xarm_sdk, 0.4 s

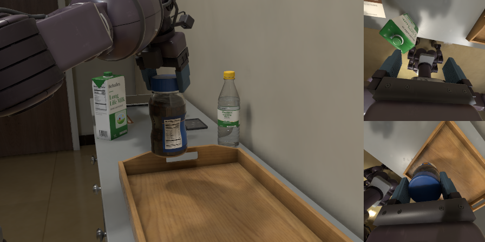R 671 -232 238, 22 27 -94, 77 -64 0, 65. L 577 106 285, 0 0 -100, 0 -100 0, 94. Camera 504 -1012 380, 23 93 -27, 97 -25 -2
right.set_servo_cartesian([671.0, -232.0, 238.3, -179.9, -20.1, 50.5])
right.set_gripper_position(584)
left.set_servo_cartesian([576.9, 105.9, 285.1, 180.0, 0.0, 0.0])
left.set_gripper_position(850)

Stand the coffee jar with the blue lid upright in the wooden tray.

right.set_servo_cartesian([692.0, -327.1, 216.5, -180.0, -20.0, 50.4])
right.set_gripper_position(496)
left.set_servo_cartesian([576.9, 105.9, 284.7, 180.0, 0.0, 0.0])
